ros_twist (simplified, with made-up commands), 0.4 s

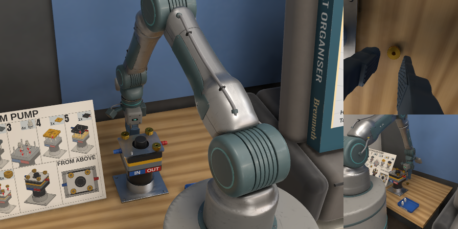R 611 121 68, 0 0 -100, 100 -2 0, 31. Base. Camera -619 366 1086, 77 -24 -59, -26 -96 5

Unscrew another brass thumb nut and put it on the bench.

twist: {linear: {x: -0.022, y: -0.005, z: 0.255}, angular: {x: 0.01, y: -0.02, z: -0.61}}
gripper: {position: 0.031}
cmd_vel: {linear: {x: 0.000, y: 0.000}, angular: {z: 0.000}}
